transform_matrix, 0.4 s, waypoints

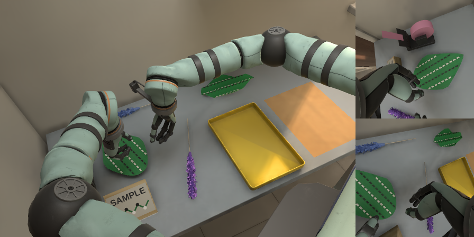R 542 0 906, 7 66 -75, -9 -75 -66, 13, tips 13 27 105, 17 53 106, 3 52 105. L 588 67 919, 9 -65 -75, 10 -75 66, 14, tips 12 -26 104, 17 -53 106, 3 -53 105. Base. Camera 147 282 1569, 46 -44 -77, -76 -65 -8
right matrix: 0.993 -0.087 0.075 0.542 -0.115 -0.746 0.656 0.000 -0.001 -0.660 -0.751 0.906; gripper: 0.013; thumb: 0.013 0.027 0.105; index: 0.017 0.053 0.106; middle: 0.003 0.052 0.105
left matrix: 0.990 0.104 0.091 0.588 0.139 -0.746 -0.651 0.067 0.000 0.657 -0.754 0.919; gripper: 0.014; thumb: 0.012 -0.026 0.104; index: 0.017 -0.053 0.106; middle: 0.003 -0.053 0.105
base: 0.000 0.000 0.000

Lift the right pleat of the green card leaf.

right matrix: 0.992 -0.099 0.081 0.568 -0.128 -0.777 0.617 0.014 0.002 -0.622 -0.783 0.864; thumb: 0.013 0.026 0.105
left matrix: 0.990 0.105 0.092 0.615 0.140 -0.746 -0.651 0.080 0.000 0.657 -0.754 0.877; index: 0.017 -0.052 0.105
